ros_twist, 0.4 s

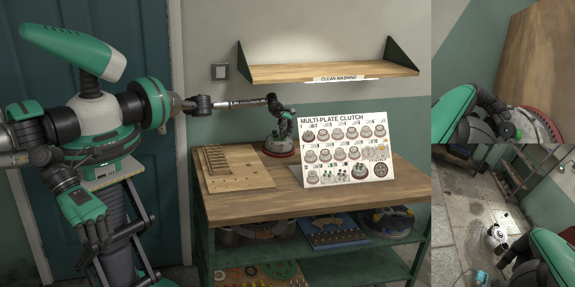R 485 -202 278, 13 2 -99, 97 21 13, 5, tips 15 32 125, 16 61 126, 7 43 74, -10 40 66, -21 39 59. L 168 875 103, -1 0 -100, 4 -100 0, 26, tips 15 -26 124, 23 -68 126, 6 -68 125, -10 -41 66, -21 -39 59. Base. Camera 1076 -389 801, -67 59 -44, 66 75 0

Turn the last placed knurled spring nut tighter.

right_twist: {linear: {x: 0.000, y: 0.000, z: 0.000}, angular: {x: 0.00, y: 0.00, z: 0.00}}
right_gripper: {position: 0.005}
right_thumb: {thumb_x: 0.000, thumb_y: 0.000, thumb_z: 0.000}
right_index: {index_x: 0.000, index_y: 0.000, index_z: 0.000}
right_middle: {middle_x: 0.000, middle_y: 0.000, middle_z: 0.000}
right_ring: {ring_x: 0.000, ring_y: 0.000, ring_z: 0.000}
right_little: {little_x: 0.000, little_y: 0.000, little_z: 0.000}
left_twist: {linear: {x: 0.000, y: 0.000, z: 0.000}, angular: {x: 0.00, y: 0.00, z: 0.00}}
left_gripper: {position: 0.018}
left_thumb: {thumb_x: 0.000, thumb_y: 0.005, thumb_z: 0.001}
left_index: {index_x: 0.000, index_y: 0.016, index_z: 0.000}
left_middle: {middle_x: 0.000, middle_y: 0.018, middle_z: 0.000}
left_ring: {ring_x: 0.000, ring_y: 0.000, ring_z: 0.000}
left_little: {little_x: 0.000, little_y: 0.000, little_z: 0.000}
cmd_vel: {linear: {x: 0.000, y: 0.000}, angular: {z: 0.000}}
